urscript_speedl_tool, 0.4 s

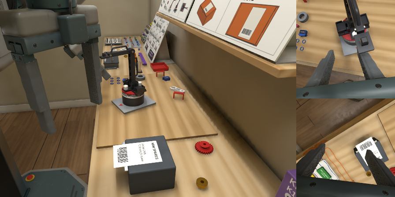R -131 187 307, 0 100 0, 51 0 86, 97. L -168 276 721, 48 82 31, 45 7 -89, 55. Camera 433, 0 47 88, 100 0 0

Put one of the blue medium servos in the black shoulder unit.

speedl(in_tool([0.000, -0.002, 0.000, 0.00, 0.00, 0.00]), a=5) # right
rq_move(62) # right
speedl(in_tool([0.036, -0.115, 0.072, -0.07, -0.67, 0.19]), a=5) # left
rq_move(146) # left
